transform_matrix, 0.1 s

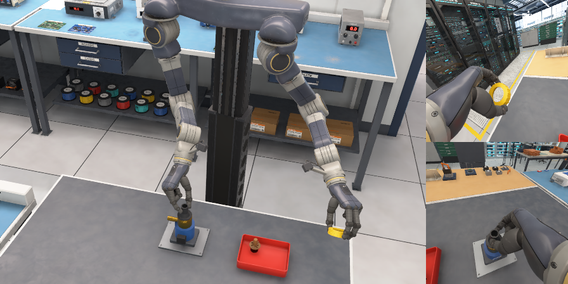R 484 80 149, 24 49 -84, 90 -44 1, 8, tips 16 32 124, 16 64 125, 7 45 62, -10 43 56, -22 42 51. L 424 553 199, 56 9 -82, -51 -75 -43, 50, tips 15 -13 124, 24 -78 125, 6 -78 126, -10 -43 56, -22 -42 51. Base. Camera 1399 536 1167, -75 -30 -60, -40 92 4
right matrix: 0.368 0.897 0.245 0.484 0.754 -0.442 0.486 0.080 0.545 0.006 -0.839 0.149; gripper: 0.008; thumb: 0.016 0.032 0.124; index: 0.016 0.064 0.125; middle: 0.007 0.045 0.062; ring: -0.010 0.043 0.056; little: -0.022 0.042 0.051
left matrix: 0.653 -0.507 0.562 0.424 -0.660 -0.745 0.095 0.553 0.371 -0.433 -0.822 0.199; gripper: 0.050; thumb: 0.015 -0.013 0.124; index: 0.024 -0.078 0.125; middle: 0.006 -0.078 0.126; ring: -0.010 -0.043 0.056; little: -0.022 -0.042 0.051
base: 0.000 0.000 0.000

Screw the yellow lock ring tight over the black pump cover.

right matrix: 0.369 0.897 0.244 0.484 0.754 -0.442 0.485 0.080 0.543 0.005 -0.840 0.148; gripper: 0.000; thumb: 0.017 0.040 0.122; index: 0.017 0.056 0.123; middle: 0.007 0.044 0.063; little: -0.021 0.041 0.052
left gripper: 0.035; thumb: 0.017 -0.032 0.121; index: 0.023 -0.069 0.124; middle: 0.006 -0.068 0.123; ring: -0.011 -0.043 0.055; little: -0.021 -0.041 0.051
